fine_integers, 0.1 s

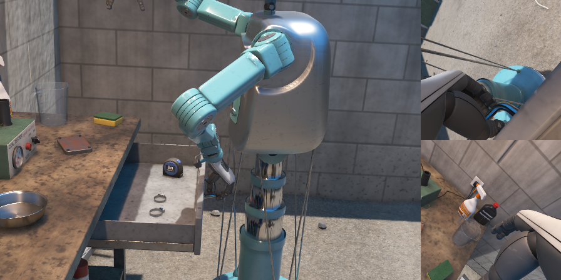R 534 -190 599, 0 0 -100, 100 0 0, 96, tips 15 -12 123, 21 106 124, 4 106 125. L 187 145 41, 31 -25 -92, 95 0 32, 12, tips 15 -32 124, 22 -61 125, 4 -58 124. Camera 214 1714 799, 0 -94 -34, -100 -2 5
53415,-19026,59888,-22210,-22216,5,9600,1501,-1199,12308,2122,10562,12426,403,10632,12533,18741,14513,4100,19779,18921,773,1219,1493,-3201,12410,2164,-6052,12537,381,-5788,12431

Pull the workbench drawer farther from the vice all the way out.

53418,-19051,59877,-22215,-22218,13,9600,1500,-1198,12309,2123,10560,12426,403,10630,12534,18923,15517,4161,19351,18189,-281,1619,1490,-3104,12468,2161,-6167,12558,383,-6191,12502
